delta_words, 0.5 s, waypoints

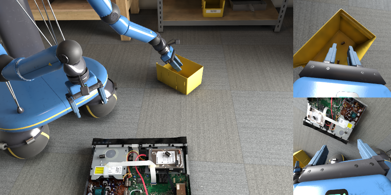R -238 644 684, 9 100 -2, -83 6 -56, 94. L 130 910 1264, 61 78 -15, -25 0 -97, 36. Camera 1032, -4 67 74, 100 6 0

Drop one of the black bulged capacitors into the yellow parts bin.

L left 6 up 70 near 59 tipaway 1 cw 11 tipleft 1
